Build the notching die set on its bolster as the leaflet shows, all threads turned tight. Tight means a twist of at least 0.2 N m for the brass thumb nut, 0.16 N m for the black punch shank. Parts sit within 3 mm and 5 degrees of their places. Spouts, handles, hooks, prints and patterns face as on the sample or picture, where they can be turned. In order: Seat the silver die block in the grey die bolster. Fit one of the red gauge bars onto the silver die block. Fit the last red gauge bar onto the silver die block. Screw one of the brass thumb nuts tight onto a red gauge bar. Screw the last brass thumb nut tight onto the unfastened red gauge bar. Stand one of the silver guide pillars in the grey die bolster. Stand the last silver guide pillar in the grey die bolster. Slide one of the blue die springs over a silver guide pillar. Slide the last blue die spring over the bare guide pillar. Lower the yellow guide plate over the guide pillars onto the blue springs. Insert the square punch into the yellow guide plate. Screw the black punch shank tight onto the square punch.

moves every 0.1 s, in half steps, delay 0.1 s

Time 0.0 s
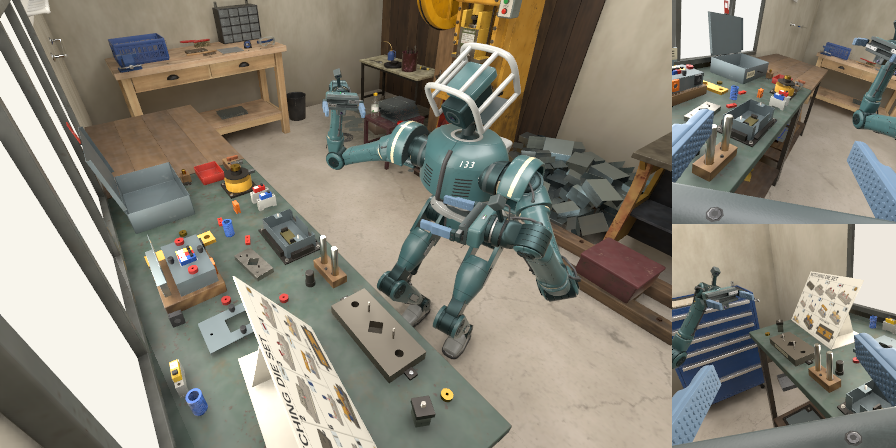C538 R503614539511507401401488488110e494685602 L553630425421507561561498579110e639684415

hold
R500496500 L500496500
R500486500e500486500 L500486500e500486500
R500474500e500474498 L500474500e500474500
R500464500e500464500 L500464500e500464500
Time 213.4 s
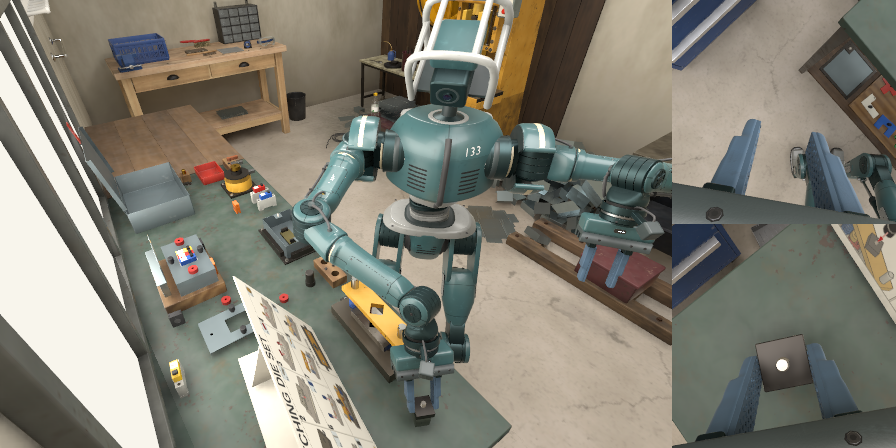C538 R537686336506591460401500485038e481625411 L624639374489595471407500536038e691612424

R518446511
R533438524500496500500
R549438536500494500500
R563442543500494500500
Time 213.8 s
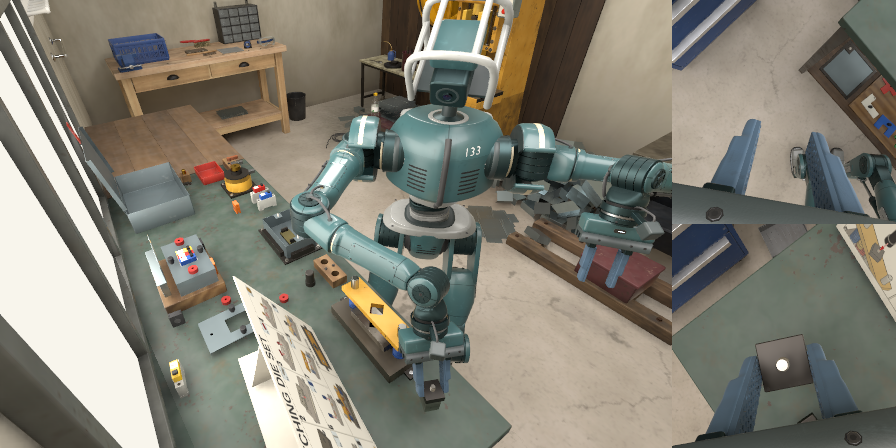C538 R543675340507592460402500483038e481621411 L624639374489595471407500536038e691612424

R570446550500492500500
R575448555500492500500
R575450555500492500500
R577452555498492500500
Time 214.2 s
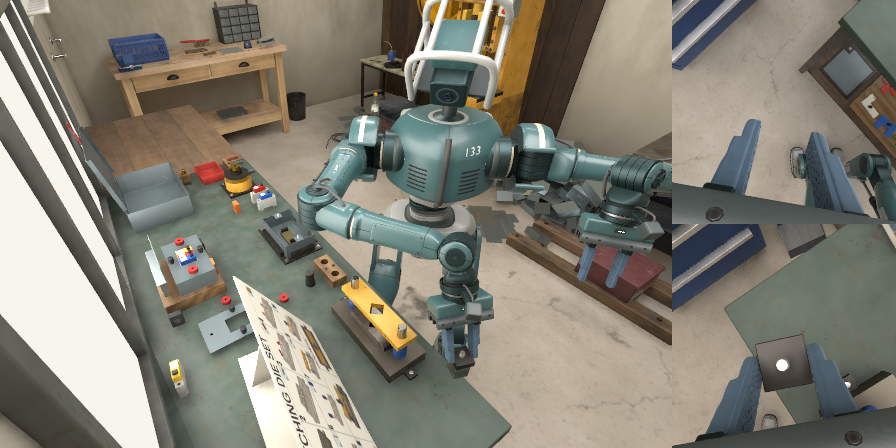C538 R558663351509592461403500477038e486614409 L624639374489595471407500536038e691612424

R577452555500492498500
R575454553500492498500e545470492
R568456550500492500500e546470494
R559462544500492500500e540474497
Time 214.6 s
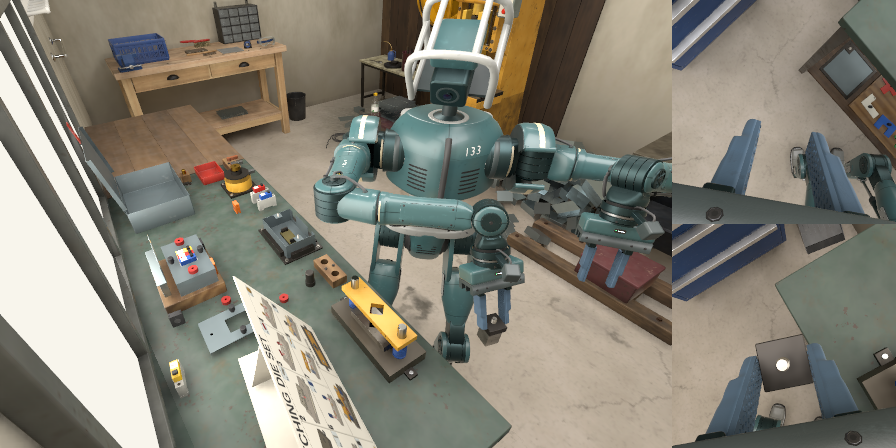C538 R575653363512591461404500471038e495608407 L624639374489595471407500536038e691612424

R545470534e532482498
R531480523500498500500e522486500
R519486513500498500500
R507492507
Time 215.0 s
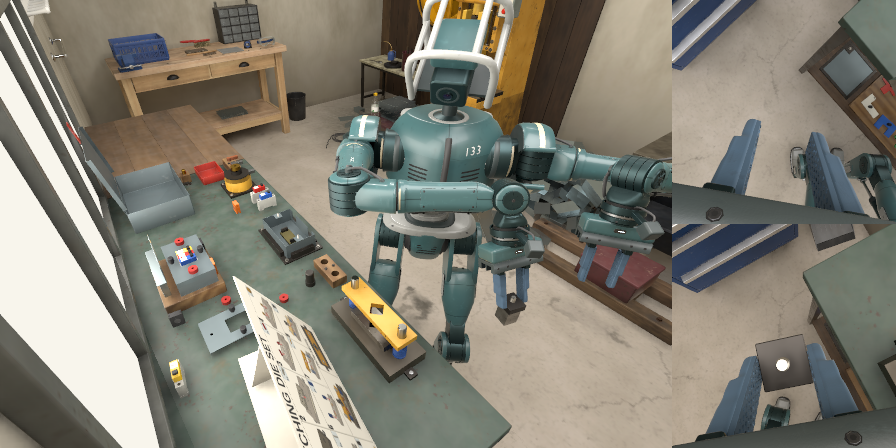C538 R584648370513592462405500468038e503604406 L624639374489595471407500536038e691612424

hold
hold
hold
B500500499
B499498492
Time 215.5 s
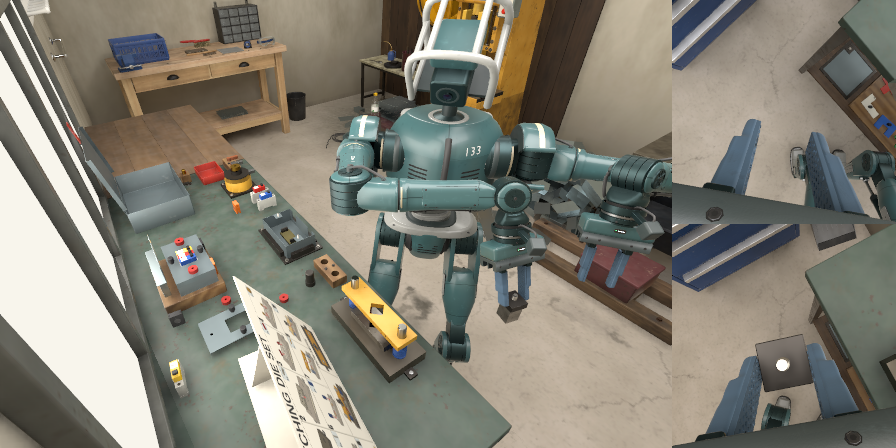C538 R584648370513592462405500468038e503603406 L624639374489595471407500536038e691612424

R500498500 B498496479
B497494465
B496493452
B495491441
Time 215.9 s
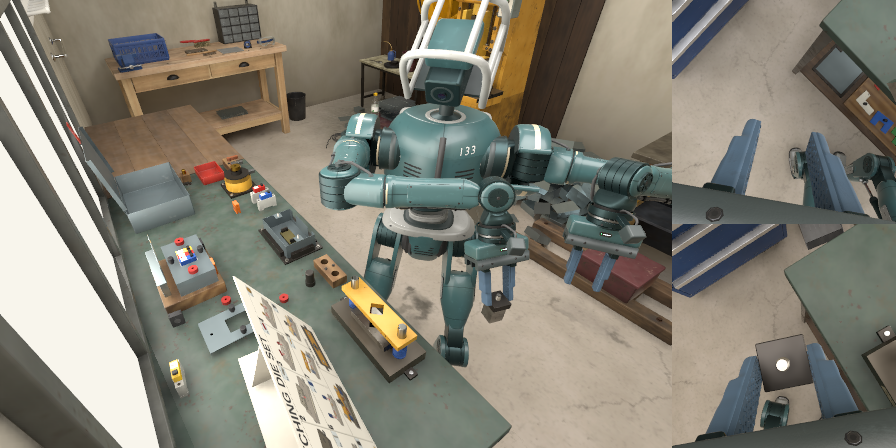C538 R574648371510592461403500475038e498603411 L614639371487595472410500543038e686612418

B495490434
B495489430
B494488429
B494489431
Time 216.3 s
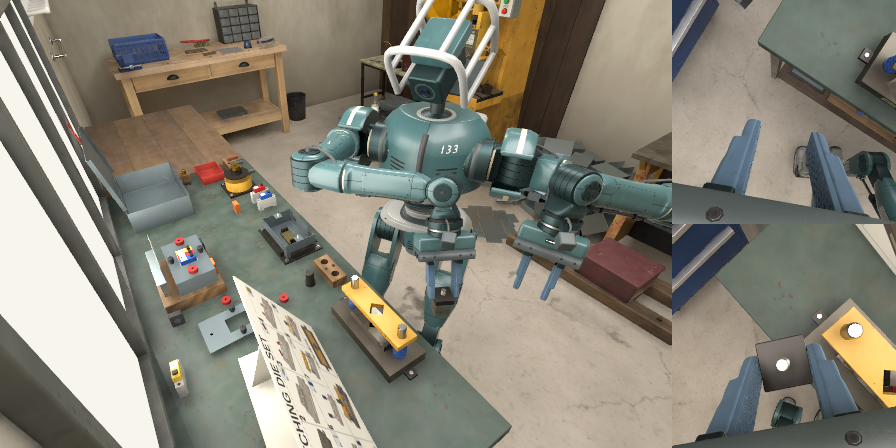C538 R546648376502592460400500496038e481603430 L586639368481595476421500561038e667612399

B495490436
R502496500498500500500 B495492445
B496493456
B498495469
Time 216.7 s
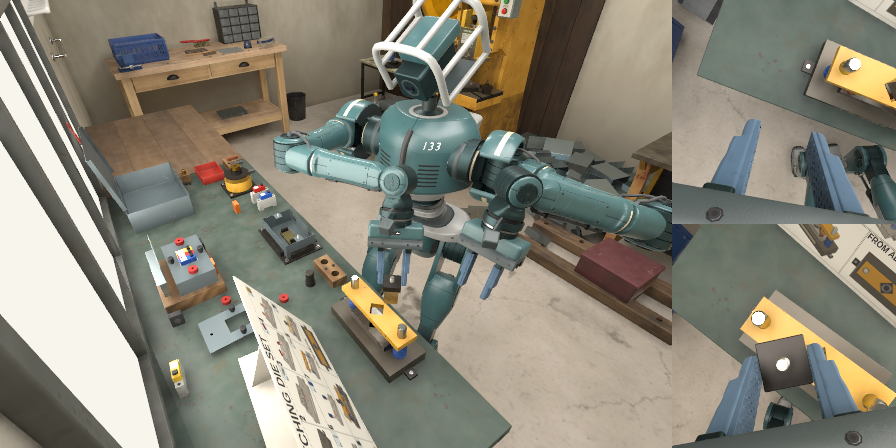C538 R523648385495591460401500514038e468603452 L560639370477595479433500574038e645612385

B499497484
hold
hold
hold
